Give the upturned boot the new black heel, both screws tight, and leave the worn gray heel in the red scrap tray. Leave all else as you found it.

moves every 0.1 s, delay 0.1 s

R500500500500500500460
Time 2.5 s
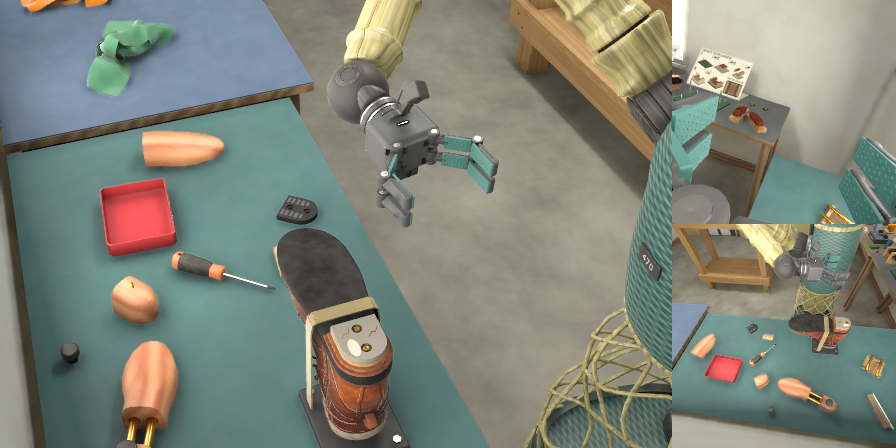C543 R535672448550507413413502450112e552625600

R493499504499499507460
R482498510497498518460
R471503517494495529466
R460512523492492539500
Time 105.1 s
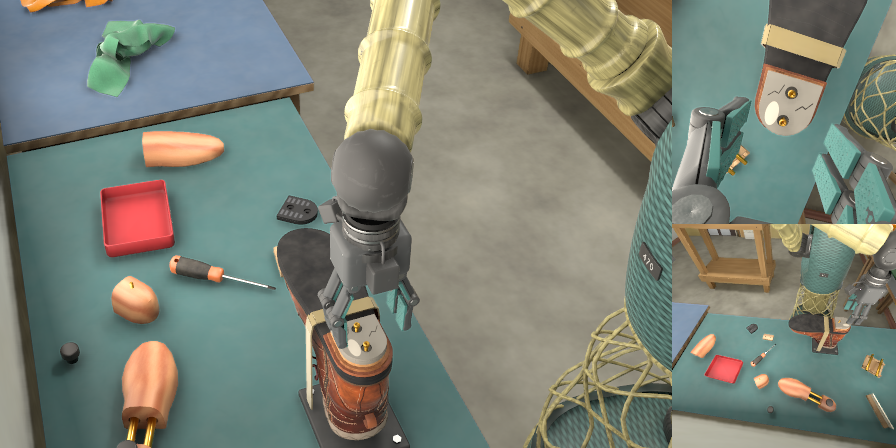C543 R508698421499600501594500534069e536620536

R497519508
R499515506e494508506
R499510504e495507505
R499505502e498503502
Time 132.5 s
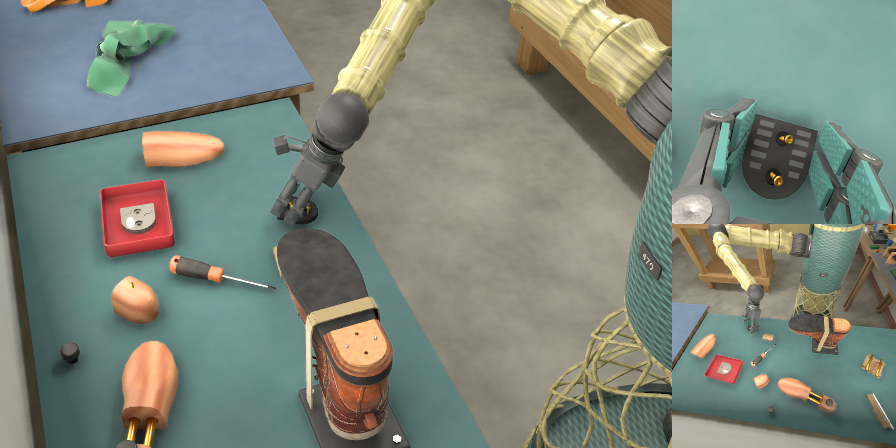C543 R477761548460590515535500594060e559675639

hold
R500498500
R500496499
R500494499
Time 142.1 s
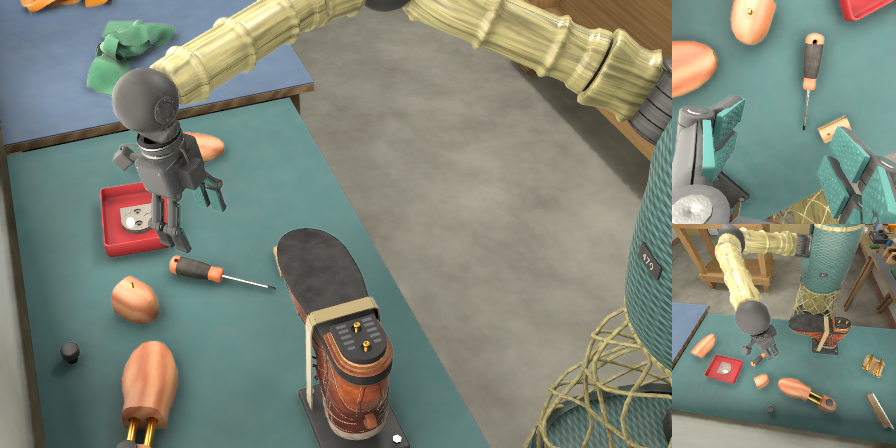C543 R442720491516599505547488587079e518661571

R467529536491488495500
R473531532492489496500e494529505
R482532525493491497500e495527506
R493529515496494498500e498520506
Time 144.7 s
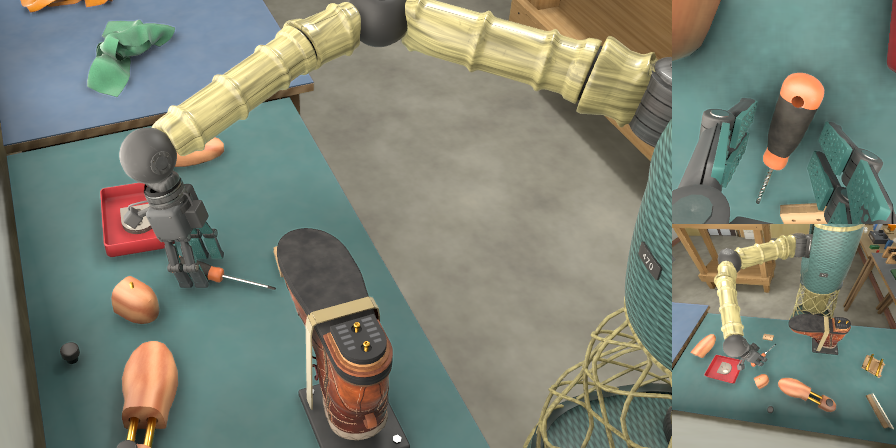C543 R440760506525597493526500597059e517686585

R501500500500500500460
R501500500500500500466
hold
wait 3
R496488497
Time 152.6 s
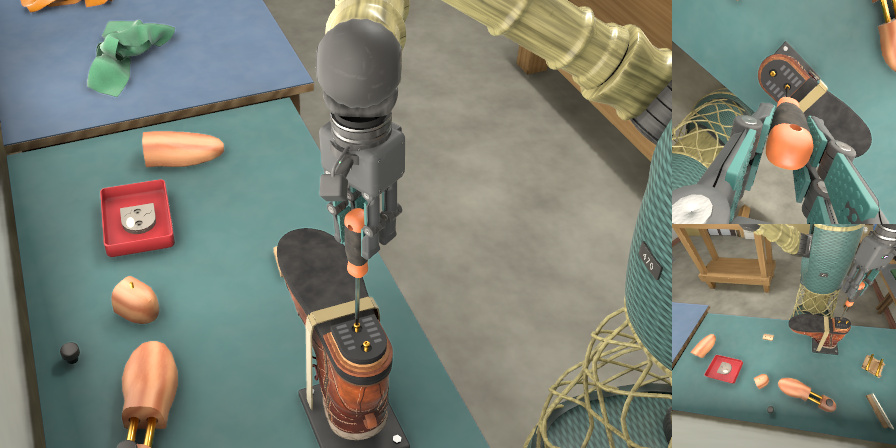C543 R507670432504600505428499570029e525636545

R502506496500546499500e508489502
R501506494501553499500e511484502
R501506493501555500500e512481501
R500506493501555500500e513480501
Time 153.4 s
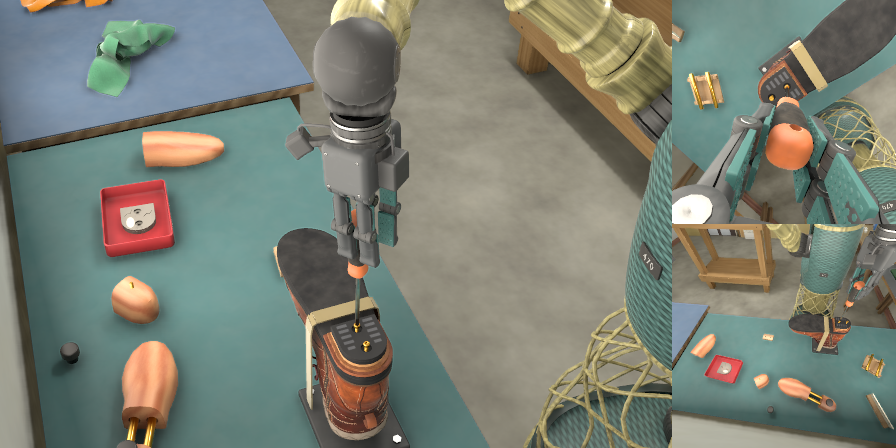C543 R507670428506600496562500579029e536621545

R494507497501556500500e522475494
R494507498501556500500e524475491
R494507499501556500500e525474489
R494507500501556500500e527474486
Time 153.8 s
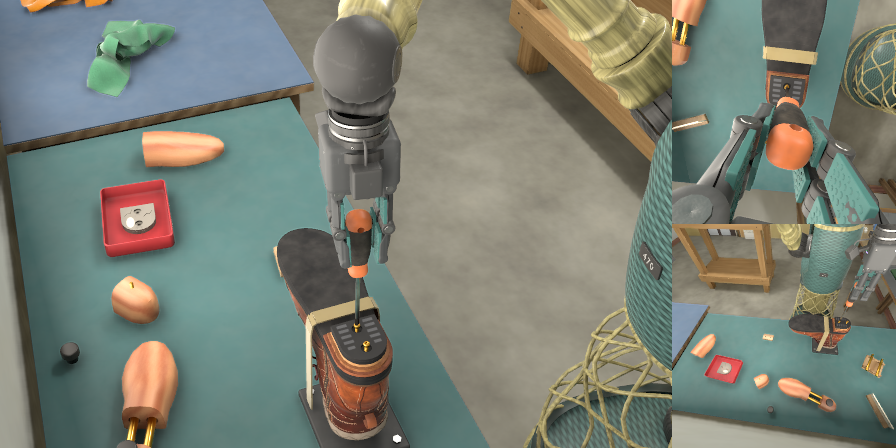C543 R505670427501600492600499506029e545610543

R494507501501555500500e529474483
R494507503501555500500e531475480
R495507504501556500500e532476478
R496507504502556500500e534477475
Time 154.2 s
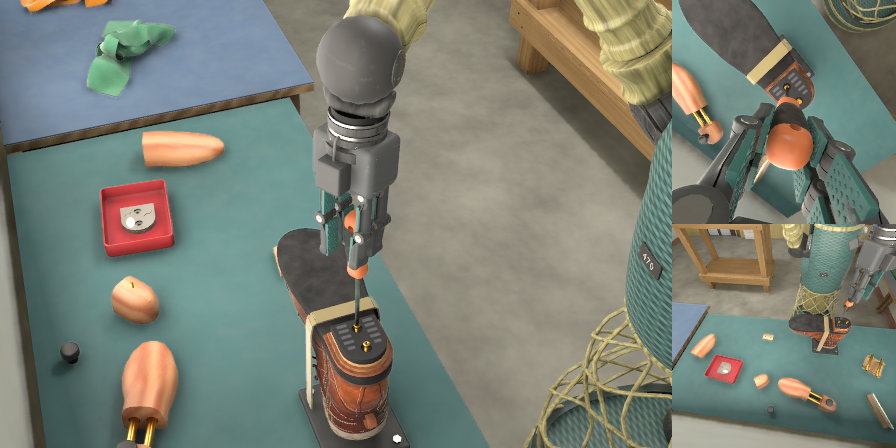C543 R503670427496600494571498430029e558599537

R497507504502556500500e535479471
R499507505502556500500e536481469
R500507505501556501500e536483467
R501506505501556501500e536486466
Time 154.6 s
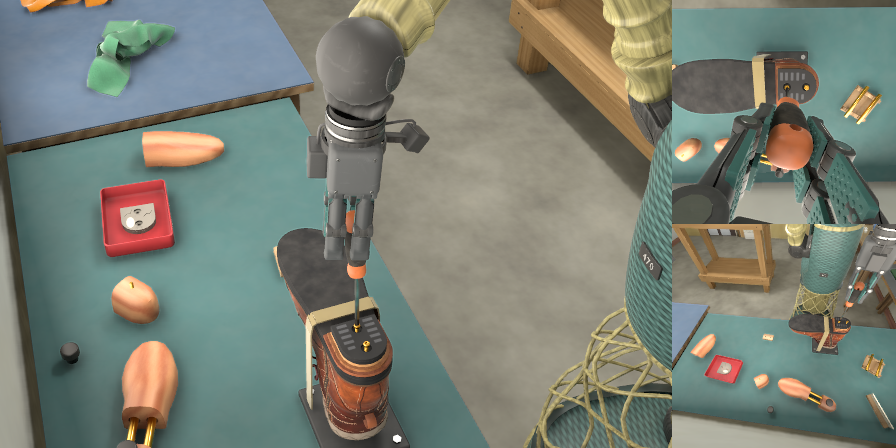C543 R502670430494600499495499400029e572590527

R501506504501553500500e534489465
R501506502501534501500e523494475
R500506501501513502500
R499506501
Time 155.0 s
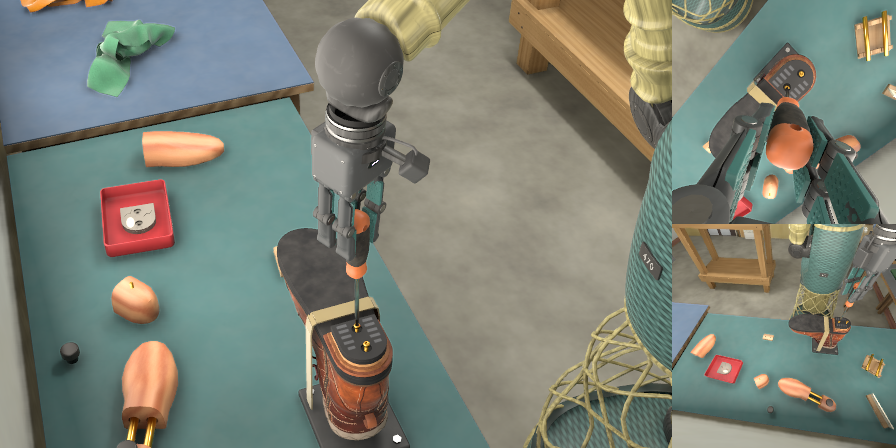C543 R503671431496600504431500427029e585585514

hold
R499505500501501501500
R500500499501503501500
R501495499
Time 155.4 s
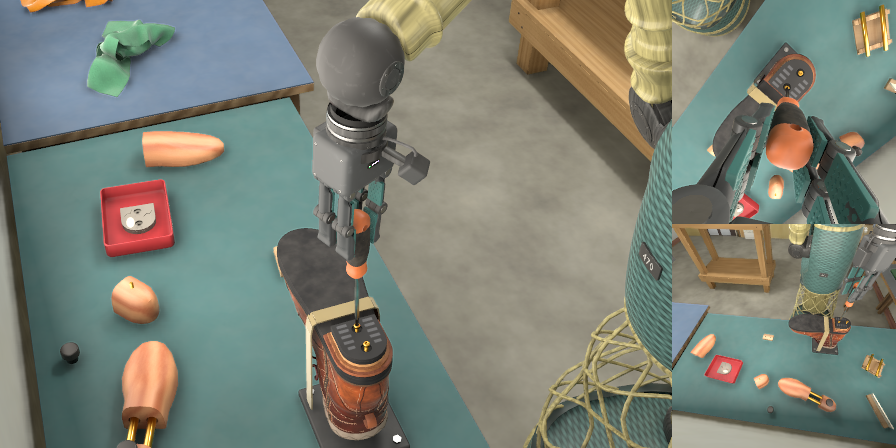C543 R503671432496600503430499429029e585585514

R500494498500482501500
R499496496500457500500e474507527
R496500496500446500500e463512534
R497501495499443499500e462515533
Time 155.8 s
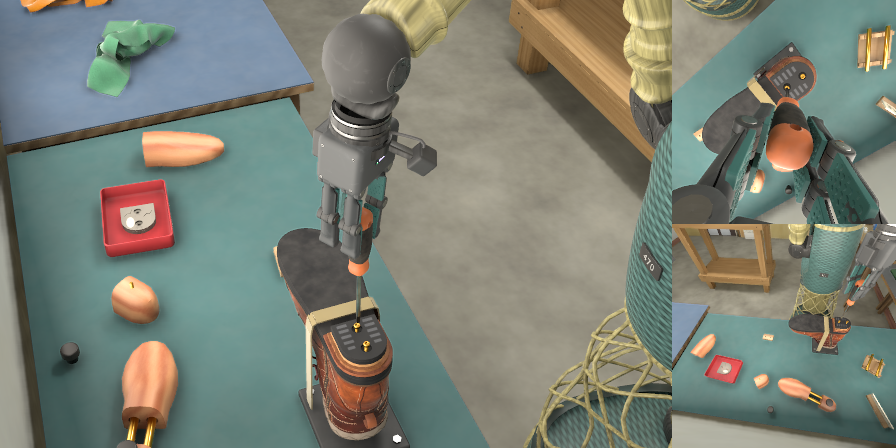C543 R503669430494600503453500412029e581586519

R501500494499443499500e463517530
R503499494499443500500e464520528
R503500495500443500500e465522525
R504500496500443500500e465525522
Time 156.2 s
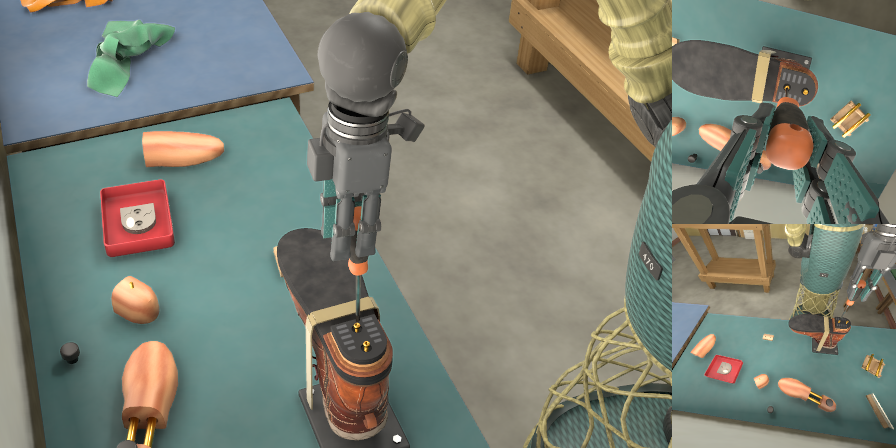C543 R502669428494600498527499404029e565593532

R505500496499443500500
R506500497499443500500
R506500499500443500500e470527512
R506500500500443500500e470528510
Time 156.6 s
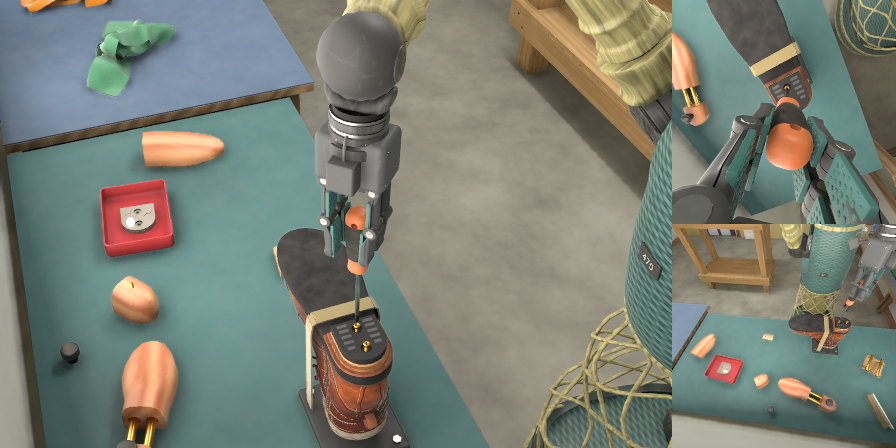C543 R504669427498600494595500470029e552604541

R505501501500443500500e473527508
R506500502500443500500e476526505
R505500503500443500500e478525503
R504500504500445500500e481524502
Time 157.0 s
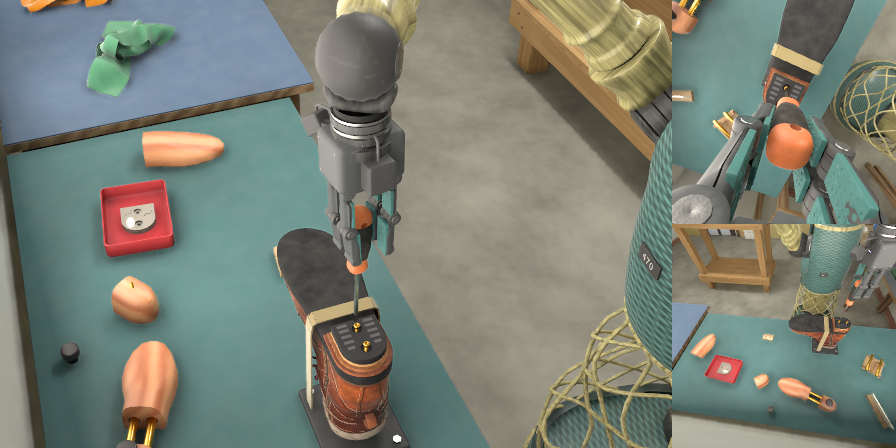C543 R507669427503600495584500554029e540616545

R503500504500445500500e482523500
R502500505500445500500e483522499
R501500505500445500500e485521499
R500501505500446500500e486521498
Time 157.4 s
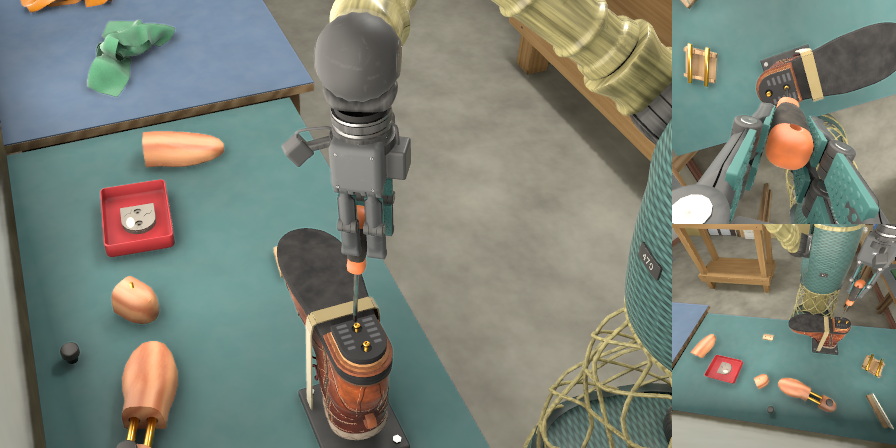C543 R508669429506600499525500597029e532626546

R498500504500447500500e487520497
R497500504500447500500e488518497
R498502503500458500500e491515498
R500506501500479500500
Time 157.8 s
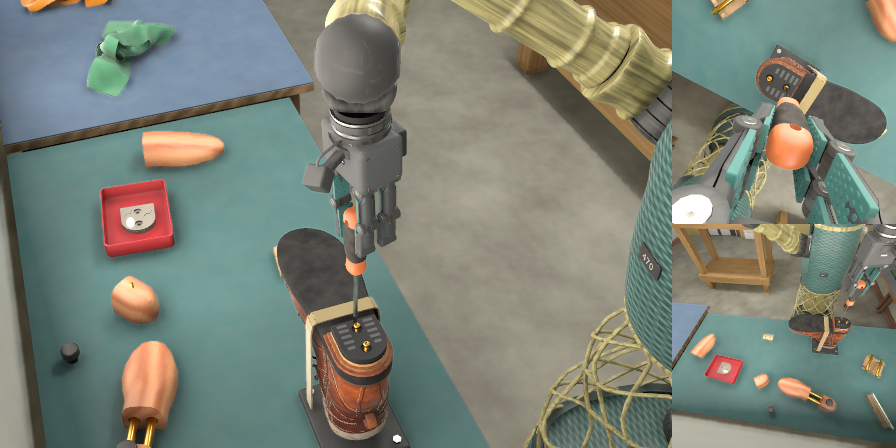C543 R507669432504600504438499578029e526635545

R501507499500505500500
R502504497500532500500e505491502
R503504496500549500500e509485503
R502504495500554500500e511482502
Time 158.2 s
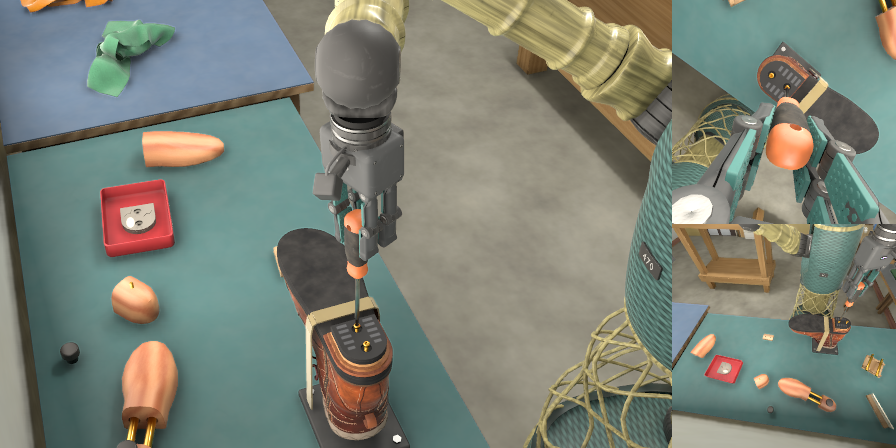C543 R507671432505600504440500580029e525636545

R501504494501555500500e513481501
R500504494501555500500e514479499
R499504494501555500500e516478499
R497504495501555500500e517477498
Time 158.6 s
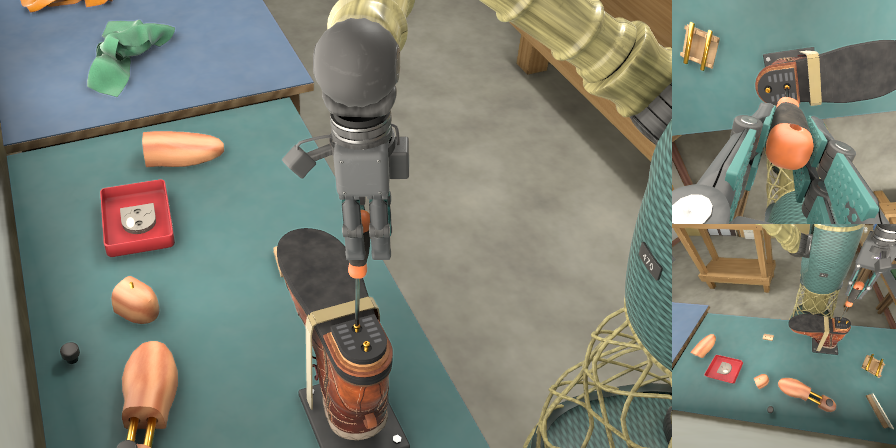C543 R508671429507600499518500598029e531627546

R496504495501556500500e518477497
R495505496502557500500e520475495
R495505497502557500500e522473493
R495505498502558500500e524473491
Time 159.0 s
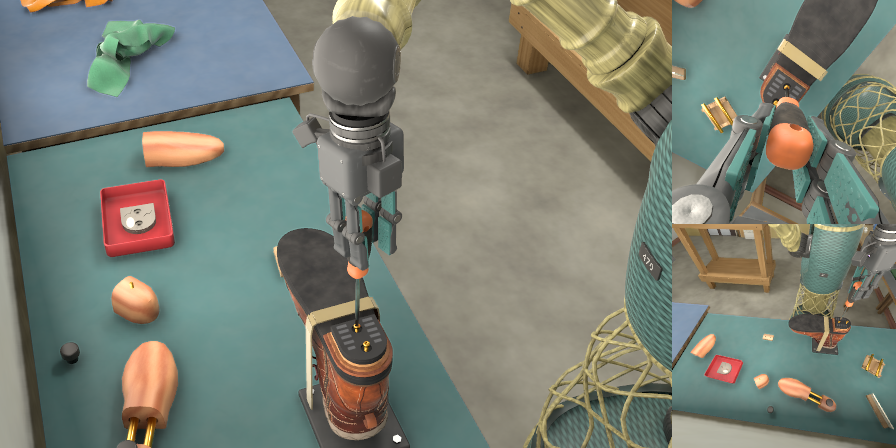C543 R507671427504600494585500553029e539617545

R494505499502558500500e527473488
R494505500502558499500e528473485
R494505501502558499500e530472482
R495505503502558500500e532473480
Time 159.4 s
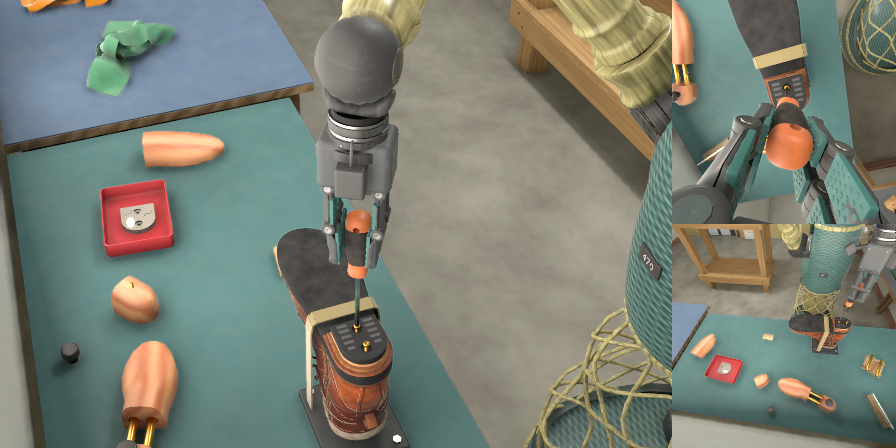C543 R504671427499600492595499470029e550606542

R496505504502558500500e533475478
R497505504502559499500e534476475
R498505505502559499500e535477471
R499505505502558499500e536479469
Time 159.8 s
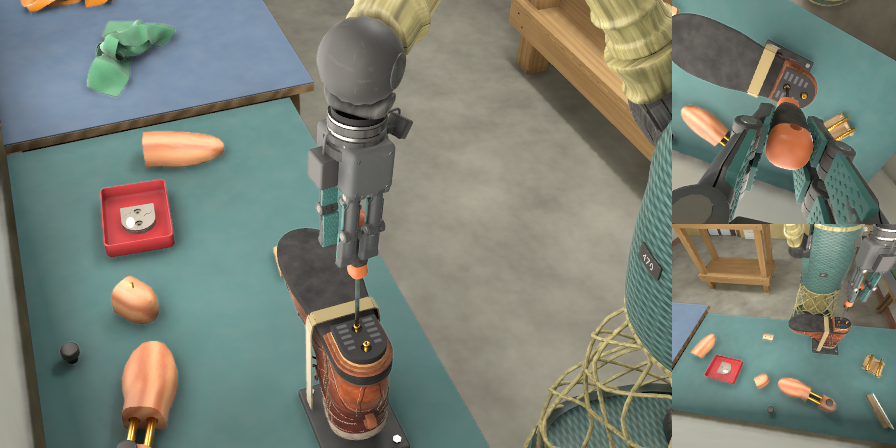C543 R502671428495600496538498407029e564595534

R501504505502558500500e536482467
R502504505502558500500e536486465
R502503504501554500500e534489466
R501503502501534500500
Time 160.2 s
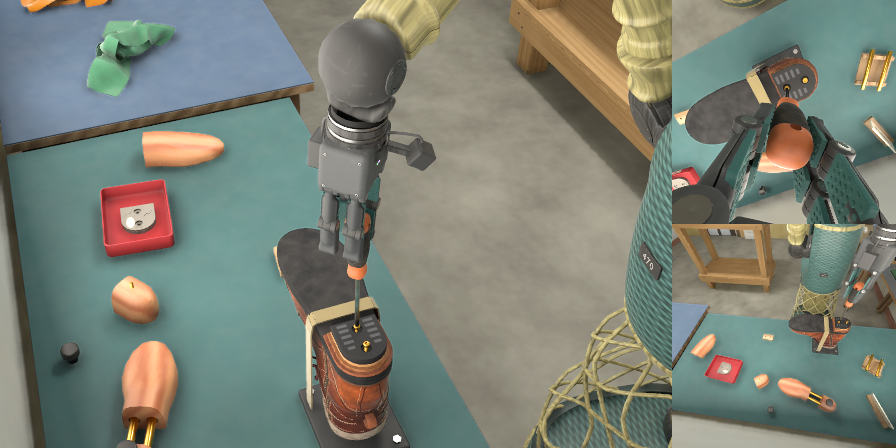C543 R502671431495600502454499411029e579587521

hold
R499503501500503500500
R499503501
hold
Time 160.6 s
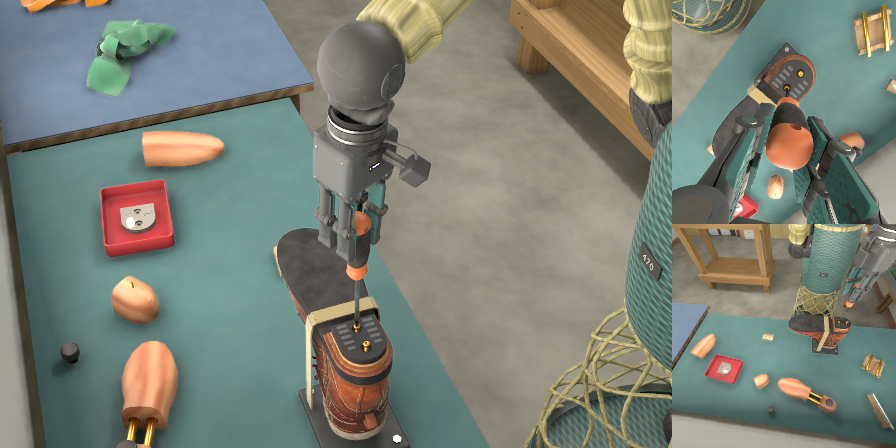C543 R503671431496600504430500429029e584585515

R500498500
R499495500500497500500
R499494498500479500500
R498497496499460500500e475508524
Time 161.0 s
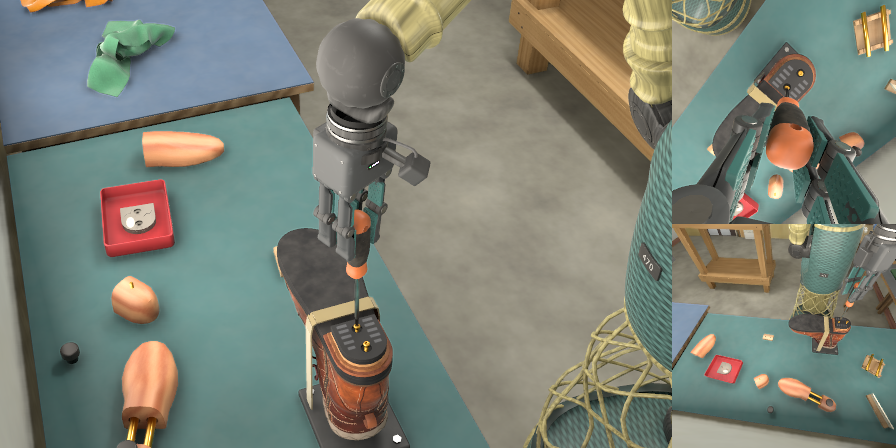C543 R503670431496600504430500428029e584585516

R498500495499448500500e466512531
R499500495499444500500e464516531
R501499494500443500500e464518528
R502499494500443500500e465521525
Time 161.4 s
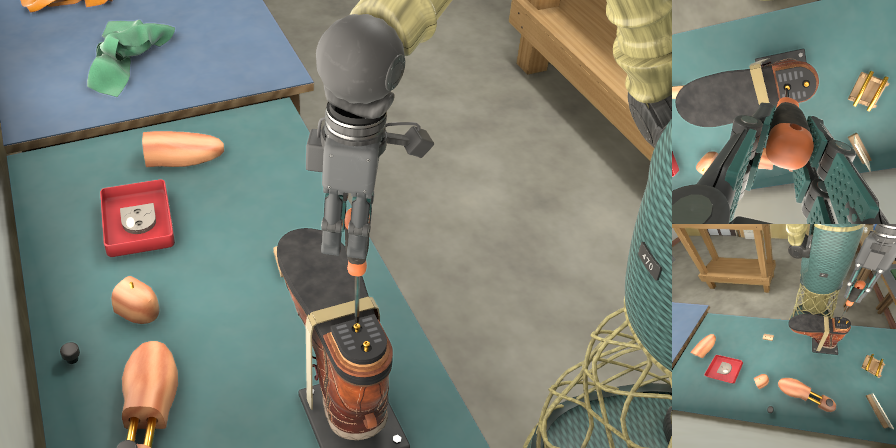C543 R502669429495600499497499400029e571590528

R503500494499443500500e466523523
R504501496499443500500e467524520
R505500497500442500500e468525517
R506500497500443500500e470526514
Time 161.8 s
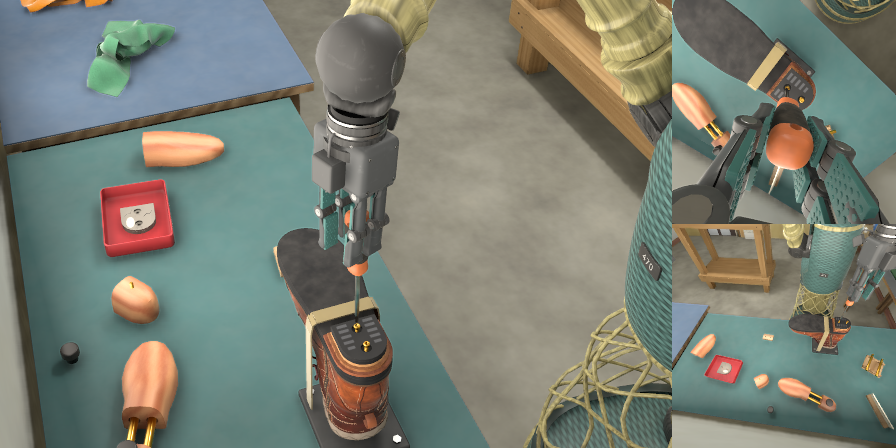C543 R503669427496600495575499434029e556600538

R507500498500443500500e472527512
R507500500500443500500e473526509
R506499502500442499500e475526508
R505500502500443499500e477526505
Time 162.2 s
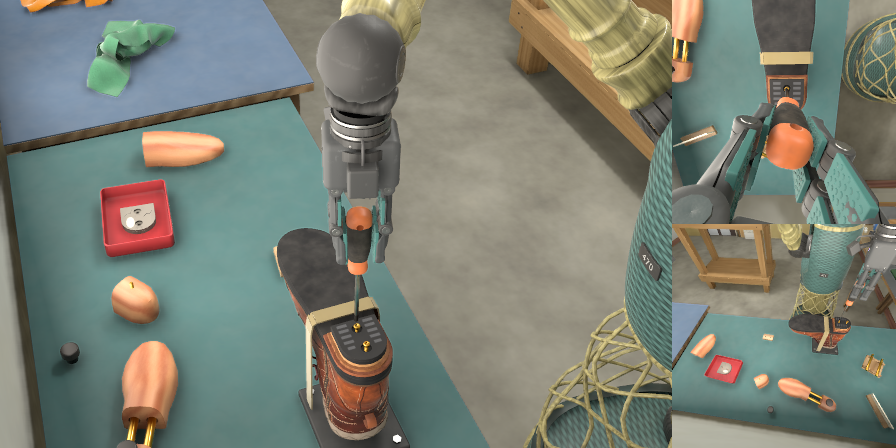C543 R506669427501600495599500515029e544611543

R504501503499444500500e479525504
R504500504499445500500e481523503
R504500504500445500500e482523501
R502500504500446500500e484522499
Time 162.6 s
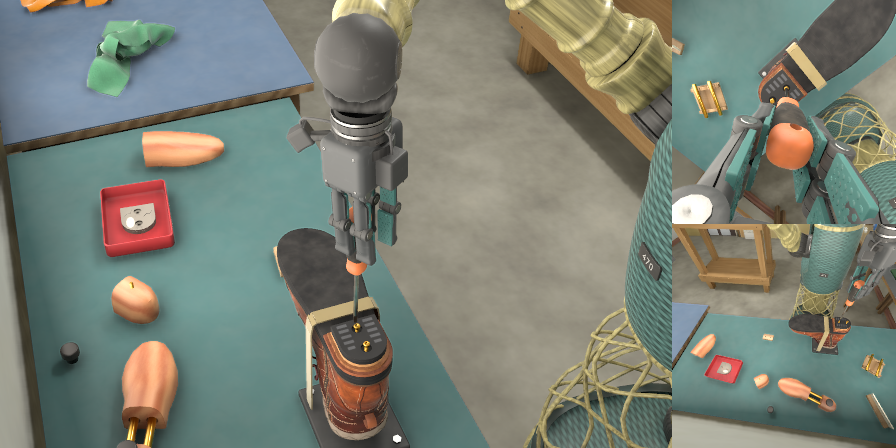C543 R507669428505600497552500585029e535622546

R500500505500446500500e485521499
R499500506500445500500e486521499
R498500505500446500500e487520498
R498500503500447500500e489519497
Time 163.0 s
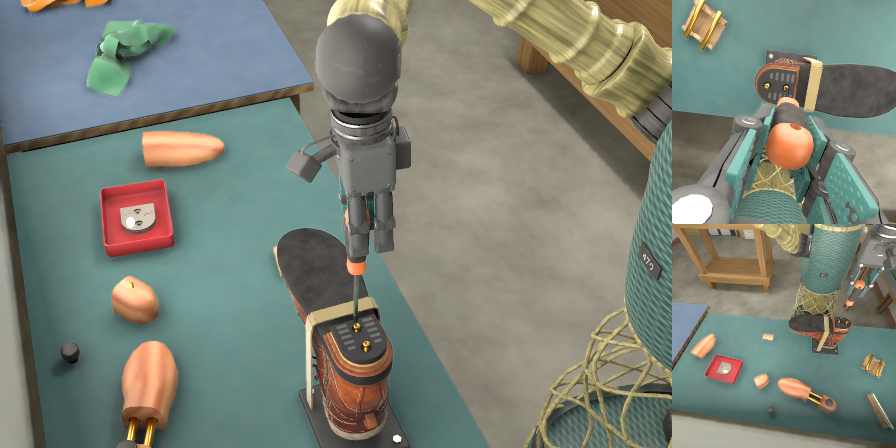C543 R508669431505600502472500596029e528632546

R498500502500459500500
R499500501500481500500
R500499500500496500500
R501500500
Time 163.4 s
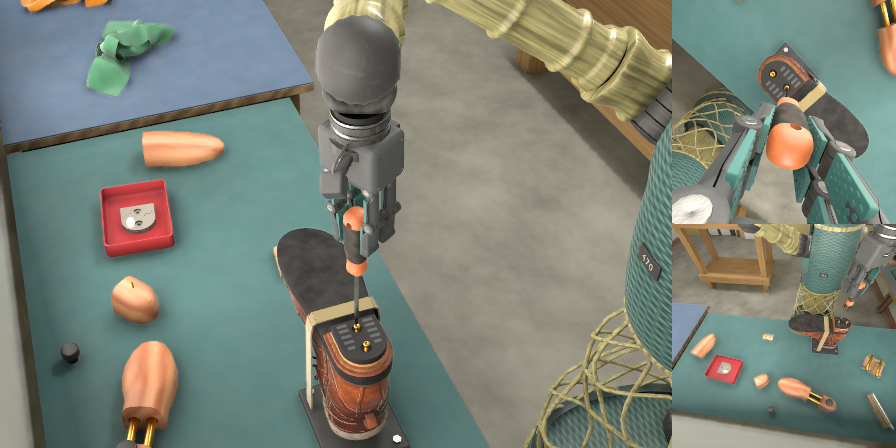C543 R506669432504600505425500566029e525637545

hold
R501502500500502500500
R501506500500504500500
R501506499500507500500
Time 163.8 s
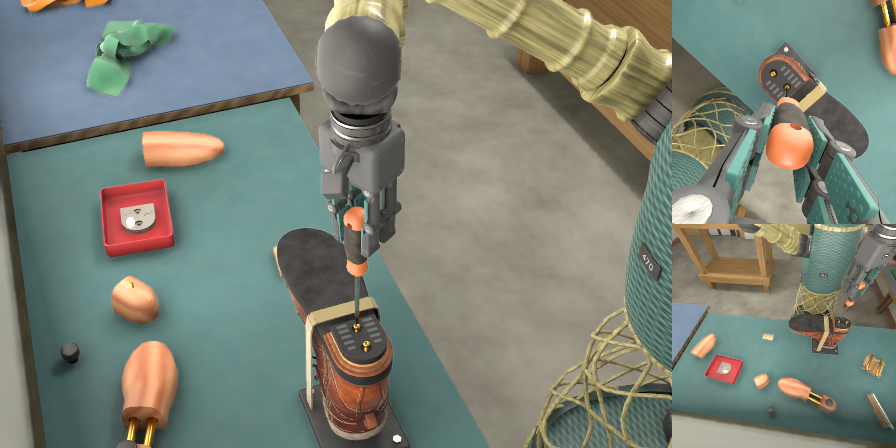C543 R507670432504600505425500566029e524637545

R501503499500511500500
R502503498500522500500e502495501
R503503496500539500500
R502503495501550500500e510484501
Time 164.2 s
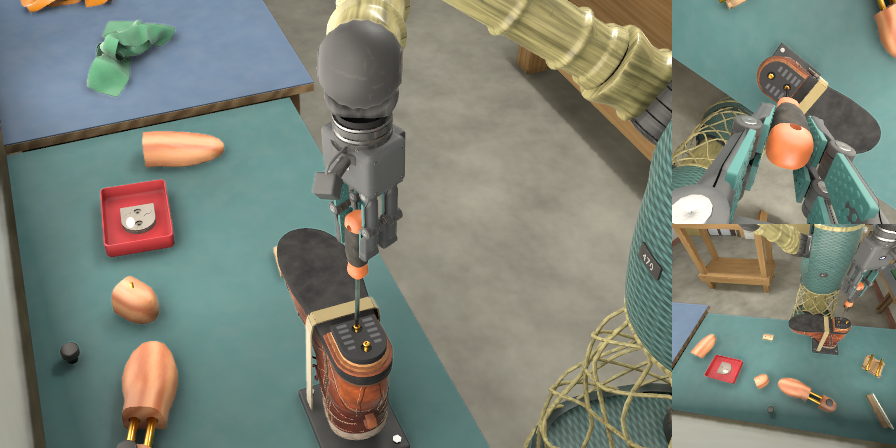C543 R507671432504600503440500580029e525636546

R502504494501554500500e511483500
R500504494501555500500e513481500
R499504494501555500500e515479499
R498504494501556500500e517478498
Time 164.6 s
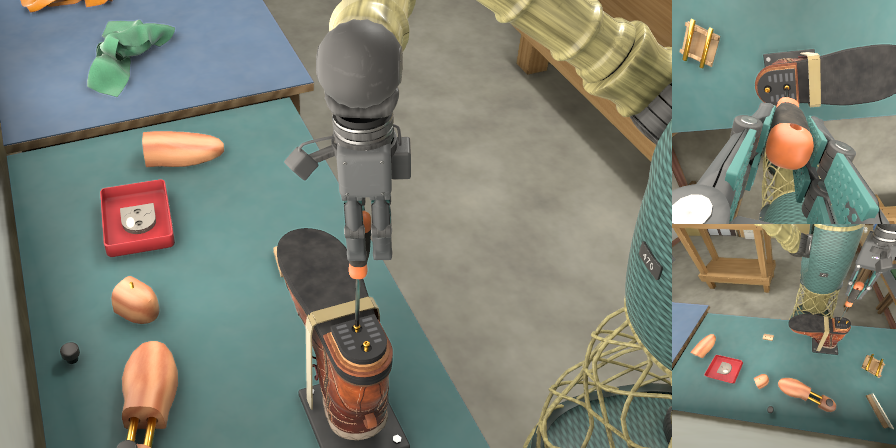C543 R508671429506600499514500599029e530628546

R497504495501556500500e518476497
R496504496502556500500e519476495
R495504497502556500500e521475493
R495504498502556499500e523474491
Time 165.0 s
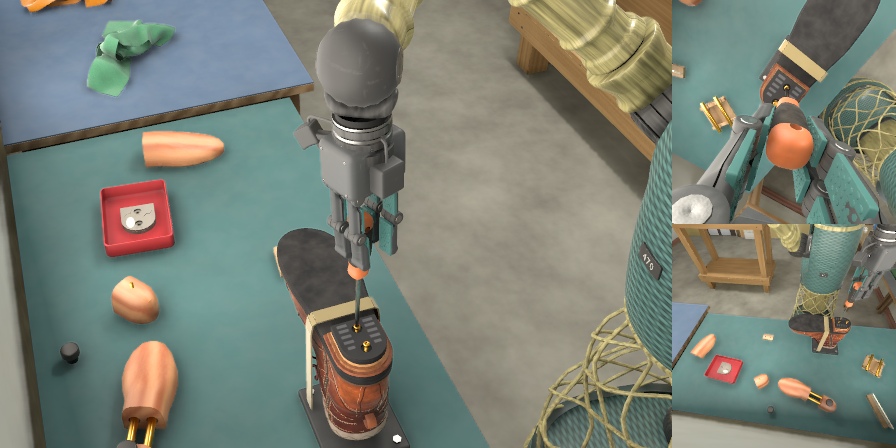C543 R507671427504600494583500555029e538618546

R495504499502555500500e524474489
R495505500502555500500e525474487
R495504501502556499500e527474485
R495504502502556499500e529474482
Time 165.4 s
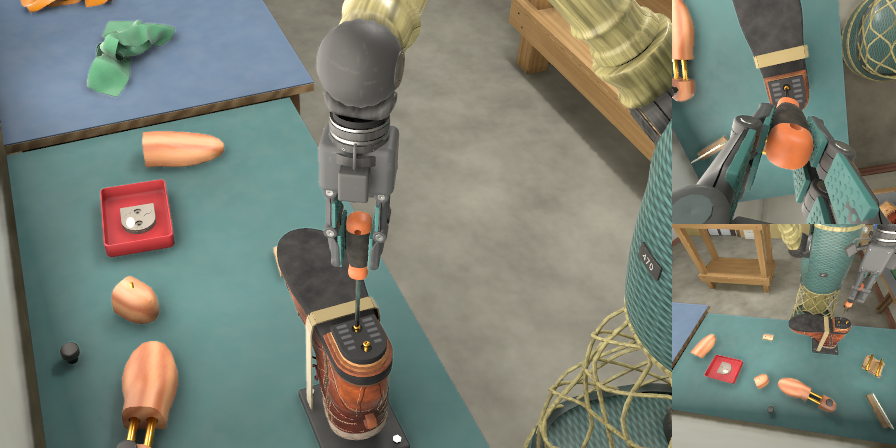C543 R505671427500600493599499485029e548607542

R496504503502556499500e531475480
R497504504502555499500e532476478
R498504505502555499500e532478475
R499503505502556499500e533480473
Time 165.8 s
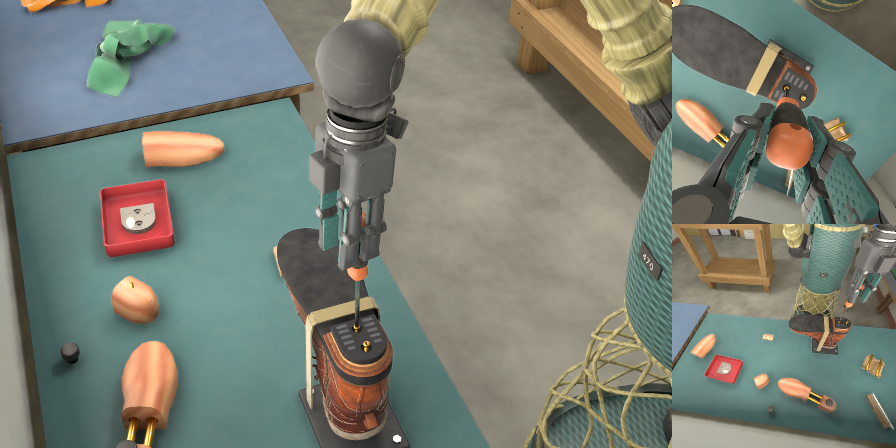C543 R502671428495600495546498411029e561596535

R500503505502556500500e534481471
R502503505502556500500e535483468
R502503505501555500500e535486467
R502502504501545500500e529490471
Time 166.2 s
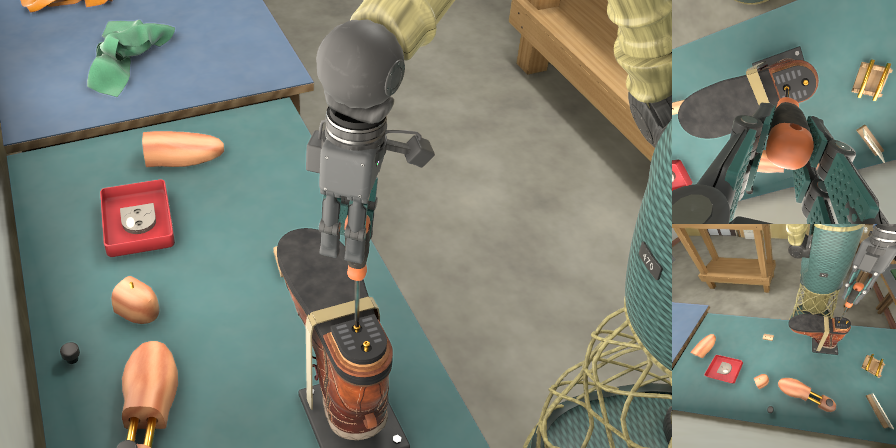C543 R502671431495600500464499407029e575588524

R501502501501523500500
hold
R500502500
hold
